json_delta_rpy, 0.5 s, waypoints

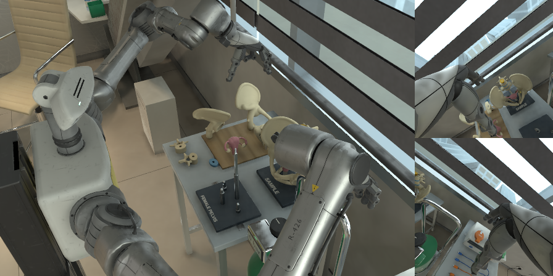R 531 -418 464, 0 0 -100, 100 0 0, 104, tips 9 -10 133, 25 112 135, 7 113 135, -11 113 131. L 595 111 473, 0 0 -100, -100 0 0, 104, tips 9 10 133, 26 -112 135, 6 -113 135, -11 -43 75. Base. Camera 120 -849 1117, 25 73 -64, 93 -37 -7

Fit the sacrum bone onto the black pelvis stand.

{"right": {"position": {"x": 0.2, "y": 0.0, "z": 0.0}}, "left": {"position": {"x": 15.0, "y": 0.8, "z": -14.2}, "rotation": {"roll": -1.9, "pitch": -0.6, "yaw": 0.7}, "thumb": {"thumb_x": 0.0, "thumb_y": -0.1, "thumb_z": 0.0}, "index": {"index_x": 0.1, "index_y": -0.1, "index_z": 0.0}, "ring": {"ring_x": 0.9, "ring_y": -0.1, "ring_z": -4.0}}, "base": {"forward": 0.0, "left": 0.2, "turn_left": 0.0}}
